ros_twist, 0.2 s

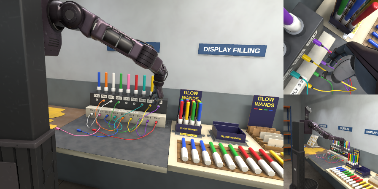R 399 -502 182, 31 60 -73, -15 -73 -66, 20, tips 12 23 104, 20 55 105, 5 55 105, -8 34 55, -18 33 50. Base. Camera -577 -445 421, 98 1 -20, 2 -100 5

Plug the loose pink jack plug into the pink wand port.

twist: {linear: {x: 0.000, y: 0.002, z: 0.115}, angular: {x: 0.00, y: 0.00, z: 0.00}}
gripper: {position: 0.020}
thumb: {thumb_x: 0.000, thumb_y: 0.000, thumb_z: 0.000}
index: {index_x: 0.000, index_y: 0.000, index_z: 0.000}
middle: {middle_x: 0.000, middle_y: 0.000, middle_z: 0.000}
ring: {ring_x: 0.000, ring_y: 0.000, ring_z: 0.000}
little: {little_x: 0.000, little_y: 0.000, little_z: 0.000}
cmd_vel: {linear: {x: 0.000, y: 0.000}, angular: {z: 0.00}}
